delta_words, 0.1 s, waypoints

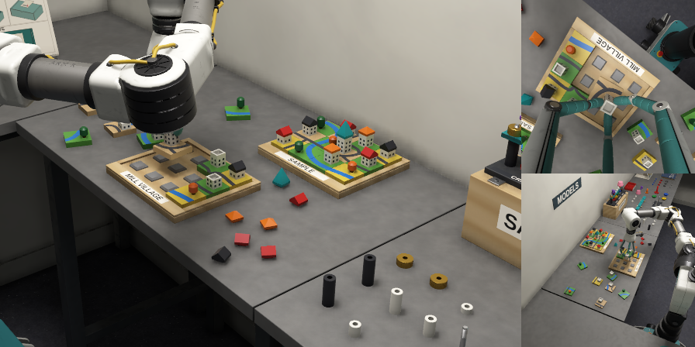R -165 726 1504, -1 100 0, -70 -1 71, 20, tips 0 -15 199, 16 8 199, -15 8 200. Base. Camera 833, 1 48 88, 100 -1 0

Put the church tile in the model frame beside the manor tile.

R right 34 down 25 near 29 cw 4 close 14t500504498i490497497m510496496 B500500500
